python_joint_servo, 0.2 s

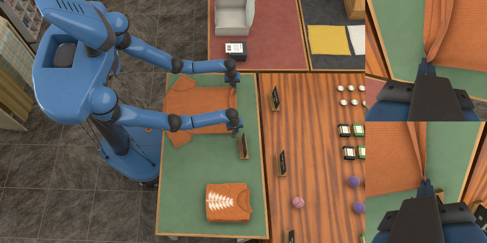R joints -10 46 49 0 -82 -88, 726 -99 31, 22 3 -97, 96 14 22, 2. L joints 1 43 54 2 -85 -98, 725 214 32, 22 -3 -97, -97 13 -22, 4. Torso joints 619. Base. Camera 507 -840 1699, -6 43 -90, 100 4 -5
right.servo_j([-0.181, 0.801, 0.860, -0.007, -1.434, -1.535])
right.gripper.move(0.002)
left.servo_j([0.009, 0.758, 0.944, 0.037, -1.480, -1.717])
left.gripper.move(0.004)
torso.move(0.619)
base.move(0.000, 0.000, 0.000)

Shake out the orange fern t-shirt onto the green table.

right.servo_j([-0.180, 0.842, 0.781, -0.007, -1.416, -1.536])
right.gripper.move(0.000)
left.servo_j([0.006, 0.787, 0.887, 0.028, -1.465, -1.715])
left.gripper.move(0.006)
